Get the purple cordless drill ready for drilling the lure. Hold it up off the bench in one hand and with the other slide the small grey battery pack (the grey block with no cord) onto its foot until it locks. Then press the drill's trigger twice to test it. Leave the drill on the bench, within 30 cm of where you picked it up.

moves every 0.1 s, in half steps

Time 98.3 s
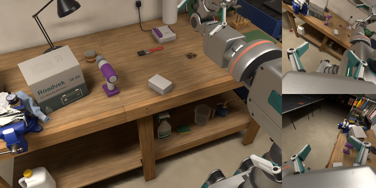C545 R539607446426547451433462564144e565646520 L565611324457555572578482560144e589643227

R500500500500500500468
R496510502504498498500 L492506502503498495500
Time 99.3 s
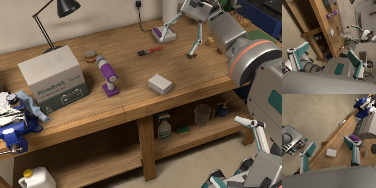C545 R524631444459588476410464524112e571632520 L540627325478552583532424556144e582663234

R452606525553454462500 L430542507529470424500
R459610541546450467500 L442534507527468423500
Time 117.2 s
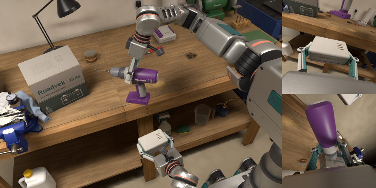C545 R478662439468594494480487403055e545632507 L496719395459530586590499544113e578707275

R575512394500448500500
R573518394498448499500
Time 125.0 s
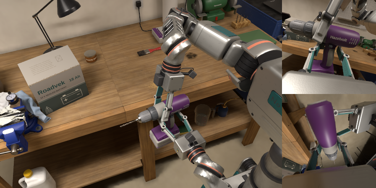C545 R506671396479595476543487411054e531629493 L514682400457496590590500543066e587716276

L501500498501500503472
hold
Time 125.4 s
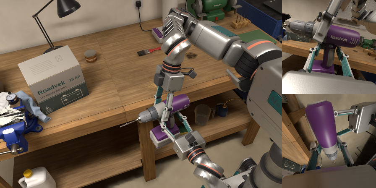C545 R506671396479595476543487411054e531629493 L514682399457495590590501543054e587716276

hold
hold
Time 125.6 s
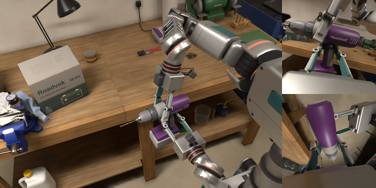C545 R506671396479595476543487411054e531629493 L514682399457495590590500543047e587716276

hold
hold
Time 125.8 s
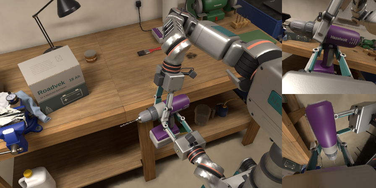C545 R506671396479595476543487411054e531629493 L514682399457495590590500543047e587716276

hold
L503498499499500502540
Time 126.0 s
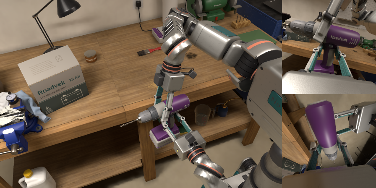C545 R506671396479595476543487411054e531629493 L514682399457495590590500543047e587716276

L503498499499500502540
L504500498499500502540
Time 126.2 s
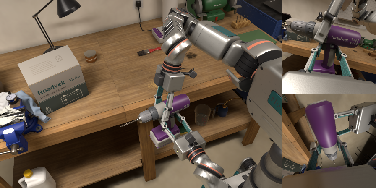C545 R506671396479595476543486411054e531629493 L514682399457495590590500543054e587716276

L508500495500500500538e499496490
Re503492502 L510502480e505496475
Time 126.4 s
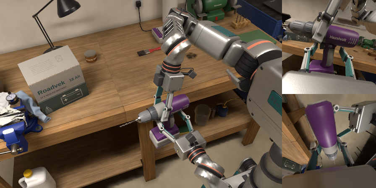C545 R506671396479595476543487411054e531629493 L514682399457495590590500543088e588716276

L518500462e516498458
L532502431e534498432
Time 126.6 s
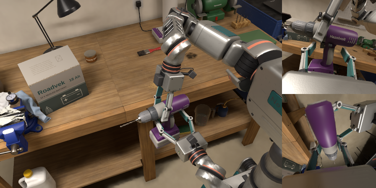C545 R506671396479595476543487411054e531629493 L515682398457495590590500543100e588716273

R502490501 L546504408e548496408
R498490508 L553506392e559488391
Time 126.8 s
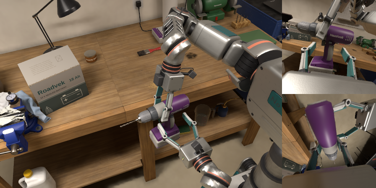C545 R506671396479595476543487411054e531629493 L519683389456495590590500544100e592716266

R490490517500504500500 L556506391e563478386
R473486537500512500500 L550504402e560470396
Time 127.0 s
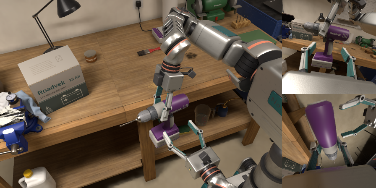C545 R505671397479595476542487410054e532629494 L523683380456495590590500544100e598715256

R460480555500520500500 L543502421e550468413
R444472574501528498500 L527502451e531476444
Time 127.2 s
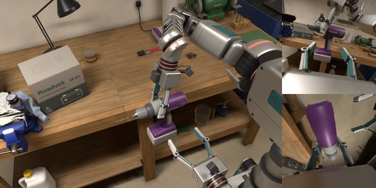C545 R503671399478595476540487409054e534630496 L526683374456495590590500544100e603712248

R434462587501536498500 L513500478e515486472
R427456594500544500500 Le502494492
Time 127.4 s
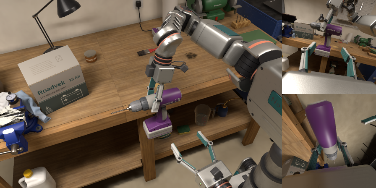C545 R497668408476595479529487405054e536630499 L529684369457495590590500544100e604711245

R426450596499548502500
R426452596499550502500
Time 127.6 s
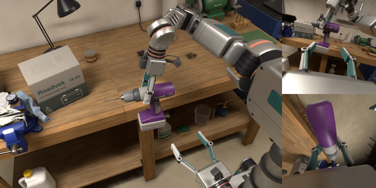C545 R490665416473595483516487402054e538630501 L529684369457495590590500543100e604710245

R425452595500552500500 L501500498
R425458597500552500500
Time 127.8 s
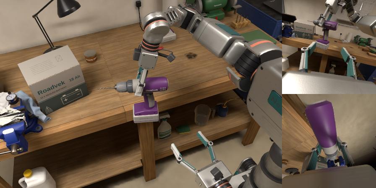C545 R484662424470595487501487401054e540630502 L529684369457495590590500543100e604710245

R425460597500552500500
R427464599499552502500
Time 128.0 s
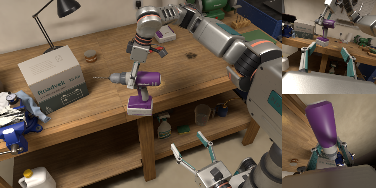C545 R477659433469595492486487402054e541629503 L528684369457495590590500543100e604710244

R426470600499552502500
R426476600499550502500
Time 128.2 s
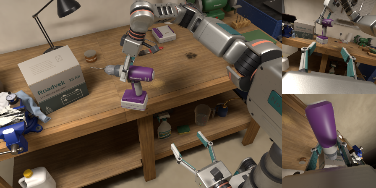C545 R472657439468595495475487404054e541629503 L528684369457495590590500543100e604710244

R425482602500550500500
R428486601500548500500
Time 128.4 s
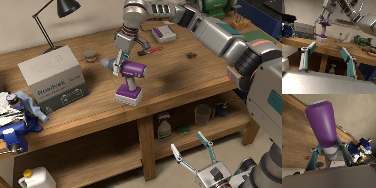C545 R464656450468595501458487410054e541628503 L528684369457495590590500543100e604710244

R428492601500548500500
R428498601501546503500
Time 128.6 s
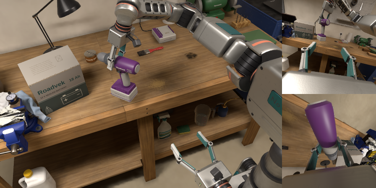C545 R458656459469595505445487417054e540628502 L528684369457495590590500543100e604710244

R428506601501546503500
R430516601502546501500
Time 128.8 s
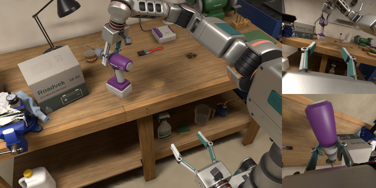C545 R451657468469595510434486426054e539628501 L528684369457495590590500543100e604710244

R433524597500546500500
R441536586500544500500
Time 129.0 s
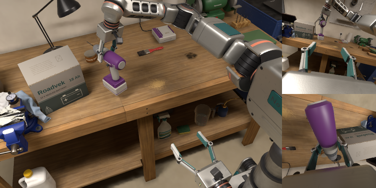C545 R445660477471595514425487436054e537628499 L528684369457495590590500543100e604710244

R450542572502540501500
R468540546502532501500
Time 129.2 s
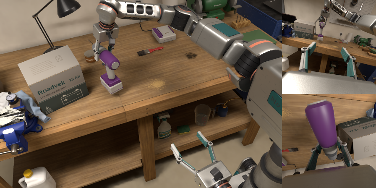C545 R440664484473595517417486446054e535629497 L528684369457495590590500543100e604710244

R483532525502522501500
R495520504500512500500
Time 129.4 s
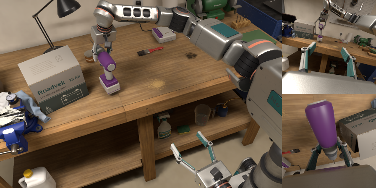C545 R438669488474595520413486453054e533631496 L528684369457495590590500543100e604710244

R501514498
R502510497
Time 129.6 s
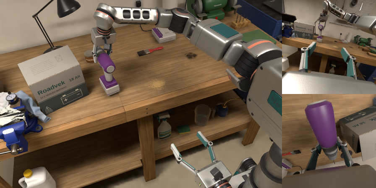C545 R438671488475595521412486454054e533631496 L528684369457495590590500543100e604710244

R502508497
R504504498
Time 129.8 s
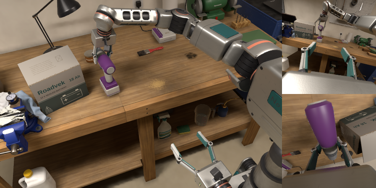C545 R437673488475595521412486455054e533632497 L528684369457495590590500543100e604710244

R505500496
hold
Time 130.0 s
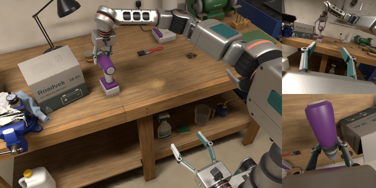C545 R438673488474594520412486455054e533632497 L528684369457495590590500543100e604710244

hold
R502498497
hold
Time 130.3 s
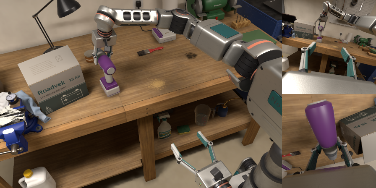C545 R438673488474594520412486455054e533632497 L529684369457495590590500543100e604710244

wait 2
R501504498500500500540
R502502497500500500540
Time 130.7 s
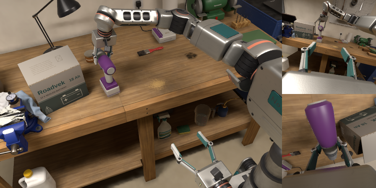C545 R438673488474594520412486455054e533633497 L529684369457495590590500543100e604710244

R502500497500500500540
R503498495501500498540
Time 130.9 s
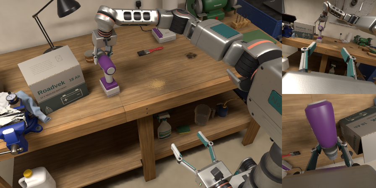C545 R438673488474594520412485455054e533633497 L529684369457495590590500543100e604710244

R505486491501500498540
R511468490501500498540
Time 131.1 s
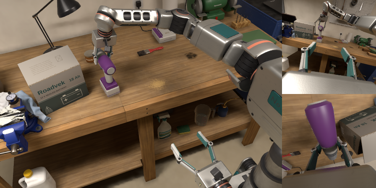C545 R438673487474594520412486455059e533632497 L528684369457495590590500543100e604710244

R518440485500500500537
R524420484
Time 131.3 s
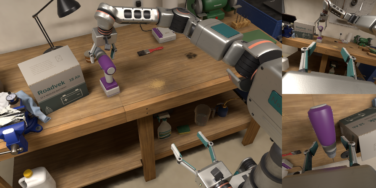C545 R439668486474594520412486454095e534631497 L529684369457495590590500543100e604710244

R526406480
R527404479
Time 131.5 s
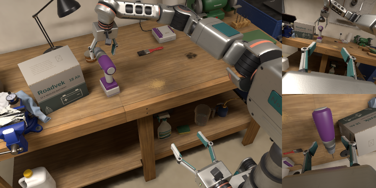C545 R441660485474594520412485454096e534627496 L529684369457495590590500543100e604710244

R523416481e505448484
R517436487e507452485
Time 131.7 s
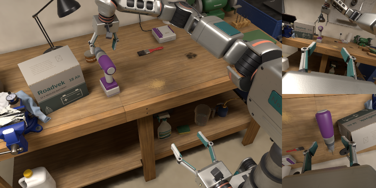C545 R443654483474594520412485454096e535623495 L529684369457495590590500543100e604710244

R511464493
hold
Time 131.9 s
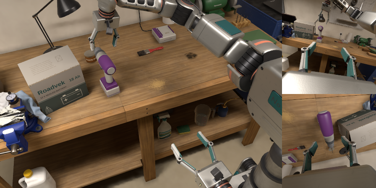C545 R444649482474594520412485454096e535619494 L529684369457495590590500543100e604710244

hold
R500500500
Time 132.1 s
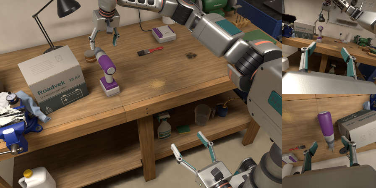C545 R445648482474594520412486455096e536619494 L529684369457495590590500543100e604710244

hold
hold
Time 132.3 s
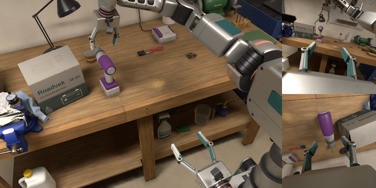C545 R445648482474594520412486455096e535619494 L529684369457495590590500543100e604710244

hold
hold
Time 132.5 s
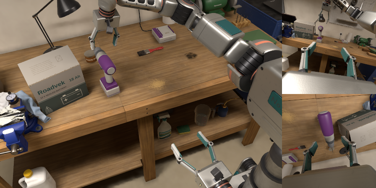C545 R445648482474594520412486455096e535619494 L529684369457495590590500543100e604710244

hold
hold
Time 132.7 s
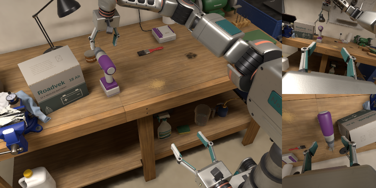C545 R445648482474594520412486455096e535619494 L529684369457495590590500543100e604710244

done
